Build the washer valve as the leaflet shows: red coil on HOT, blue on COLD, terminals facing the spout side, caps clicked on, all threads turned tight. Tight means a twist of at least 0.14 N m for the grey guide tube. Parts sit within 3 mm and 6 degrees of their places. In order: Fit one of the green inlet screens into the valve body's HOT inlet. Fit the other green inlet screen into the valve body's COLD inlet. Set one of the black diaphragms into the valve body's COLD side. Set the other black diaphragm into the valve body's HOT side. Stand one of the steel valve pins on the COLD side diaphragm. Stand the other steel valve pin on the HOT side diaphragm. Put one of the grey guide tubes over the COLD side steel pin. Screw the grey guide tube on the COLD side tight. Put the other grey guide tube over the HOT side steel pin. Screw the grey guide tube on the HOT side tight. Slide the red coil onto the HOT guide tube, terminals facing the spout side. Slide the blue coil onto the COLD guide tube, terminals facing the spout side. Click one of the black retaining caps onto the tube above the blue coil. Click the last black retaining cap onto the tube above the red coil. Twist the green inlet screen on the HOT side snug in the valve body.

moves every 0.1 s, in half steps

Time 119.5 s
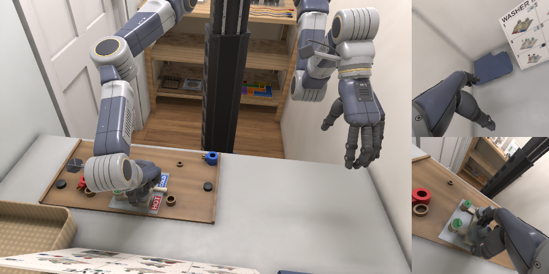C543 R462650362500600500522500597048t515515625i524578626m506578625r490540566l479539560e448580406 L574599358498600499485501599096t515512623i521394624m504394625r487393622l472396602e581608432

R503498506500502500500t500504500i500494500m500495500
Rt500504500i500494500m500495500
R500498504498504500500t501500500i500499500m500495500
R500498502498516500500t500499500m500495500
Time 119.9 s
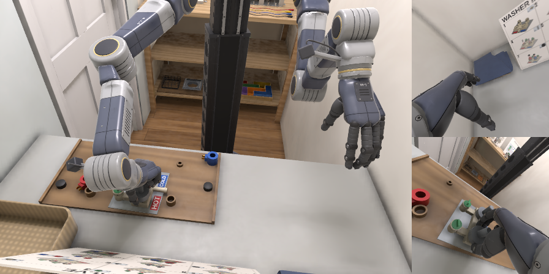C543 R462650362500600499524500597041t515517625i524574626m506573626r490540566l479539560e447580407 L574599358498600499485501599096t515512623i521394624m504394625r487393622l472396602e581608432

R502498502500536500500t501504499i499495499m500498499
R502498502500566500500t501510498i499492498m500496498r500501498l500501498
R500498502500592500500t501515497i499490498m500494497r500500497l501500497e449522542
R500498502500602500500t501512498i499492498m500495498l501500497
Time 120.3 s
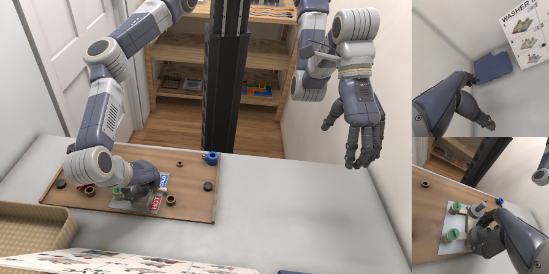C543 R463650362500600499565501576039t514519624i524573625m506573625r490541564l479539558e440583413 L574599358498600499485501599096t515512623i521394624m504394625r487393622l472396602e581608432

R500496502500604500500t501513498m500494498r500500497l501501497e436534576
R500496502500606500500t502514498i499491499m500493499r500500497l501500498
R500496502500608500500r500500497l500500498e446542597
R500496502500606500500t503514498r500500497l500500498
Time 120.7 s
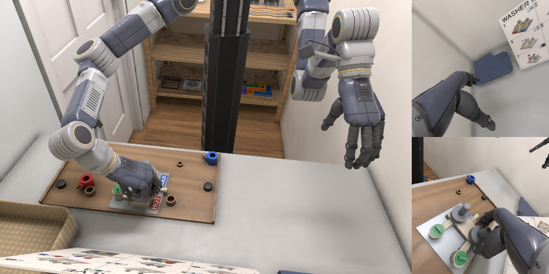C543 R462650362499600500600501507038t514519624i524573626m506573625r491540561l479539555e427592431 L574599358498600499485501599096t515512623i521394624m504394625r487393622l472396602e581608432

R500496502500604500500l500500498
R500496502498604500500r500501497l500501498e482536592
R502498504498602500500
R502496504498596500500
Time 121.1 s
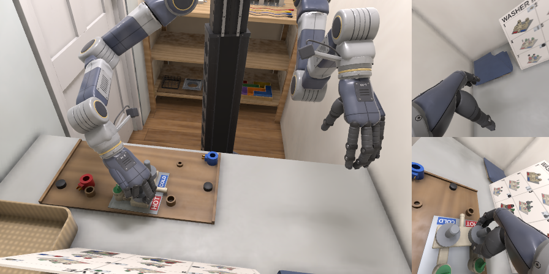C543 R462650362499600501576501435038t515519624i524573626m506573626r491541558l479540552e423600451 L574599358498600499485501599096t515512623i521394624m504394625r487393622l472396602e581608432

R502496504500592500500i498490498r499501499l500501499
R502498504500590500500
R504498504500590500500
R504496504500592502500r500501499l500501499
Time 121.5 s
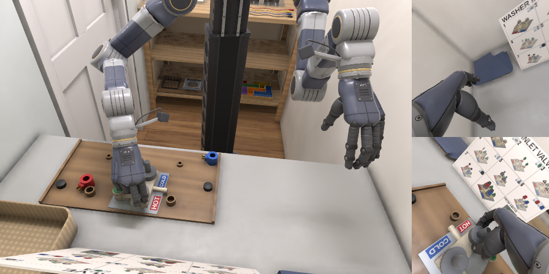C543 R462650362501600501526501403038t514519624i524573626m506572626r490542557l478541552e428608459 L574599358498600499485501599096t515512623i521394624m504394625r487393622l472396602e581608432

R502498504500598502500
R502498502502604502500e561540457
R502498504502606502500
R504498504502596504500e548510428
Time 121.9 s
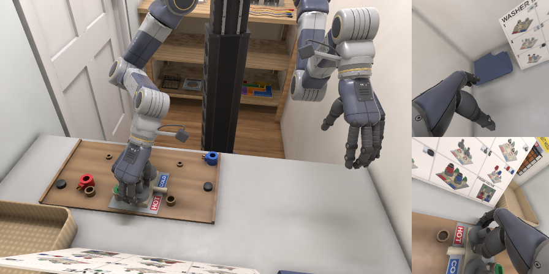C543 R462650362502600501445501417038t514519624i524572626m506572625r490542556l478542551e441618452 L574598358498600499485501599096t515512623i521394624m504394625r487393622l472396602e581608432

R504498504502578504500
R504498504500552502500
R504498504500524502500
hold
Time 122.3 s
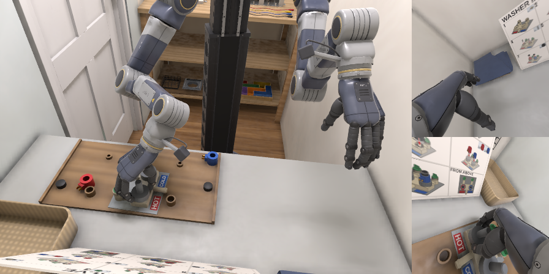C543 R462650362501600500416501446038t514519624i524572626m506572626r490542556l478542551e446618443 L574599358498600499485501599096t515512623i521394624m504394625r487393622l472396602e581608432

hold
Rt503512498i500493498m500495498r500501500
Rt501504499i500497499m500498499
R504498502500496500500t500499500i500501500m500501500r500499500
R504498502500492500500t500498500i499502500m500502500r500499500
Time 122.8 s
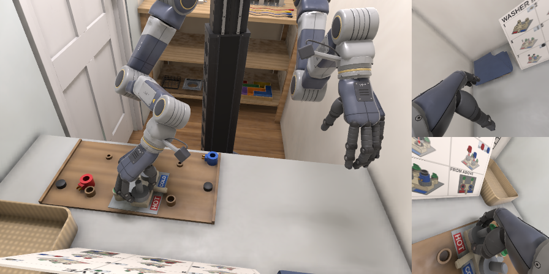C543 R462650362500600500416500445040t514518624i524574626m506573625r490543556l478542551e446618443 L574599358498600499485501599096t515512623i521394624m504394625r487393622l472396602e581608432

R504496502500474500500t500497500i499503500m500503500
R502498502500452500500t500496500i500504500m500504500e475498532
R502498502500426500500t500494500i500508500m500508500r500498502l500499501
R500496502500408500500t501496500i500506500m500506500r500499506l501498505e453486558
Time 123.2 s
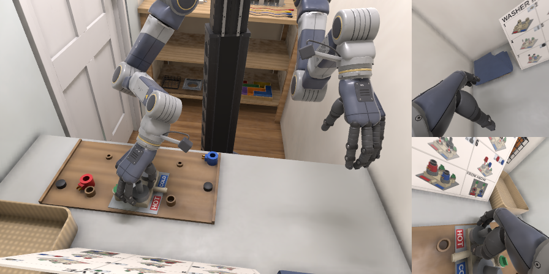C543 R463650362500600501440501420050t514514624i523579626m506579626r490541556l478542551e442618450 L575599358498600499485501599096t515512623i521394624m504394625r487393622l472396602e581608432

R500496502498400500500r500499505l500498504
R500498502498398500500l501498506e437458538
R502498502498400500500i500499500r500500502
R500498502498404500500r500500502l501499504
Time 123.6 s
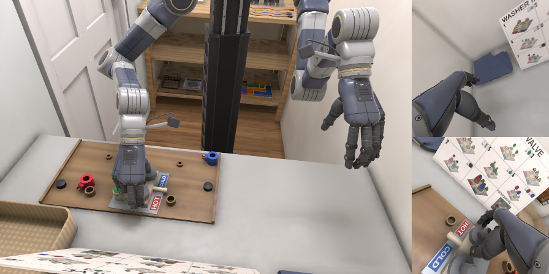C543 R463650362499600501511501401056t515511624i523582626m506582625r490540562l479539557e429610458 L574599358498600499485501599096t515512623i521394624m504394625r487393622l472396602e581608432

R500498502500406498500r500500502l500500502
R500496502500408498500r500500502
R500496500498406498500r500500502
R502496500498404498500r500500502
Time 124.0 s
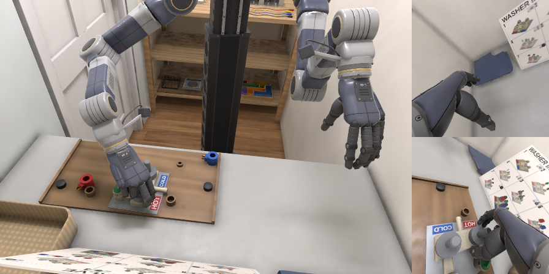C543 R463650362499600501566501425055t515511624i523582626m506582625r490540564l479539559e422599452 L574599358498600498485501599096t515512623i521394624m504394625r487393622l472396602e581608432

R502498502500402500500
R502498502500400500500
R502498502498398500500e529460399
R502498502498398500500
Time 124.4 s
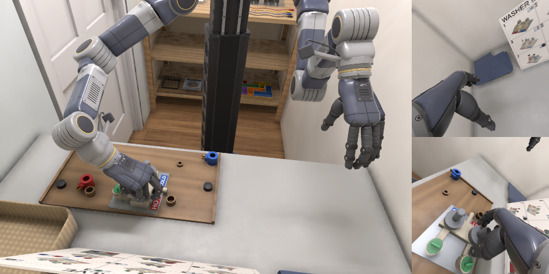C543 R463650362499600500599501489055t515511624i523582626m506582625r490540566l479539560e426592434 L574599358498600498485501599096t515512623i521394624m504394625r487393622l472396602e581608432

R502498502500398500500
R502498504500400500500e562456404
R502498504500400500500
R500498502498400502500
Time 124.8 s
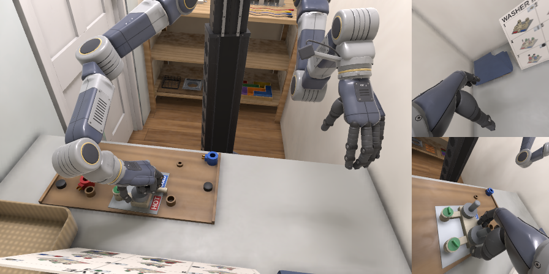C543 R463650362500600500573500568055t515511624i523582626m506582625r490540566l479539560e438584414 L574599358498600499485501599096t515512623i521394624m504394625r487393622l472396602e581608432

R500498504498414502500
R500500504500436502500
R500500504500460502500
R500498504500480500500
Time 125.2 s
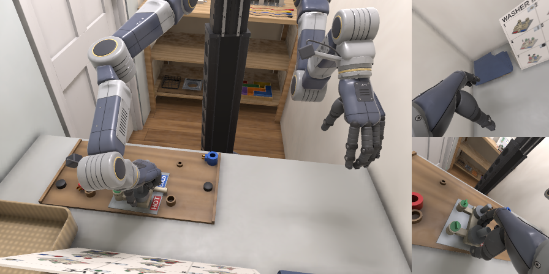C543 R463650362500600500532500595055t515511624i523582626m506582625r490540566l479539560e447581407 L574599358498600499485501599096t515512623i521394624m504394625r487393622l472396602e581608432

R500498504
hold
hold
Rt500505500i500495500m500495500
R500498504
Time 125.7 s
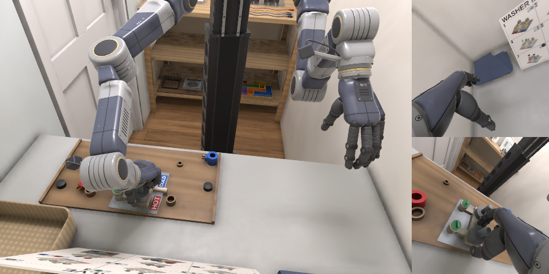C543 R463650362501600500529500596055t515511624i523581626m506582625r490540566l479539560e447581407 L574599358498600499485501599096t515512623i521394624m504394625r487393622l472396602e581608432

Rt500505500i500495500m500495500
Rt500504500i500494500m500495500
R500498504500502502500t500504500i500494500m500495500
R502498504500506502500t500504500i500494500m500495500
